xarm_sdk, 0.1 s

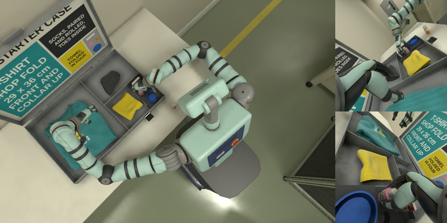R 520 126 58, 0 1 -100, 63 78 0, 27, tips 12 20 104, 18 60 105, 3 60 105. L 530 403 168, 6 -14 -99, -40 90 -15, 47, tips 12 -10 104, 18 -69 105, 3 -70 105. Base. Camera 106 271 1220, 19 -16 -97, -64 -77 0
right.set_servo_cartesian([520.0, 126.0, 58.3, 179.8, -0.3, 141.0])
right.set_gripper_position(289)
right.move_thumb(12.4, 20.0, 104.3)
right.move_index(17.5, 59.6, 105.2)
right.move_middle(3.2, 60.3, 105.1)
left.set_servo_cartesian([530.4, 402.9, 168.3, -171.3, 0.2, -155.9])
left.set_gripper_position(498)
left.move_thumb(12.4, -9.5, 104.5)
left.move_index(17.9, -69.2, 105.4)
left.move_middle(3.3, -69.5, 105.3)
base.move(0.0, 0.0, 0.0)

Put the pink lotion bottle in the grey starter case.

right.set_servo_cartesian([520.1, 125.9, 58.2, 179.9, -0.3, 141.0])
right.set_gripper_position(337)
right.move_thumb(12.4, 17.8, 104.3)
right.move_index(17.5, 62.1, 105.2)
right.move_middle(3.2, 62.9, 105.1)
